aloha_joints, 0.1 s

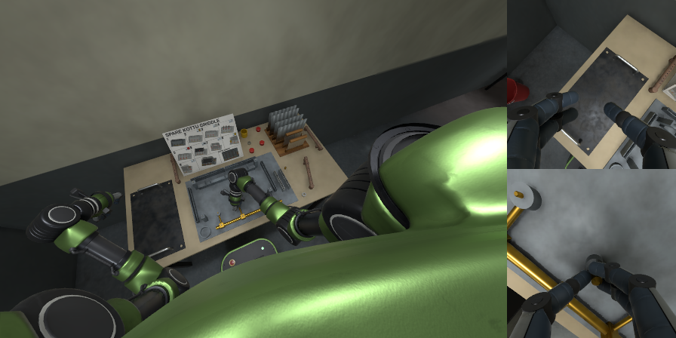R joints -18 3 75 33 -101 56, 394 -55 56, 0 0 -100, 79 -61 0, 1, tips 0 -9 146, 12 5 145, -12 12 147. L joints 33 1 126 36 -99 97, 481 414 356, 32 30 -90, 57 -82 -7, 30, tips 0 24 146, 12 -23 147, -12 -23 147. Torso joints 816. Base. Camera 94 -24 1003, 44 -19 -88, -39 -92 0
[0.569, 0.020, 2.206, 0.630, -1.731, 1.699, 0.24, 0.000, 0.024, 0.146, 0.012, -0.023, 0.147, -0.012, -0.023, 0.147, -0.320, 0.059, 1.311, 0.574, -1.768, 0.980, 0.01, 0.000, -0.009, 0.146, 0.012, 0.005, 0.145, -0.012, 0.012, 0.147, 0.816, 0.000, 0.000, 0.000]

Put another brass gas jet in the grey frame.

[0.570, 0.021, 2.206, 0.630, -1.731, 1.699, 0.24, 0.000, 0.024, 0.145, 0.012, -0.023, 0.146, -0.012, -0.023, 0.146, -0.321, 0.065, 1.281, 0.571, -1.746, 0.967, 0.00, 0.000, -0.008, 0.146, 0.012, 0.008, 0.146, -0.012, 0.009, 0.146, 0.816, 0.000, 0.000, 0.000]
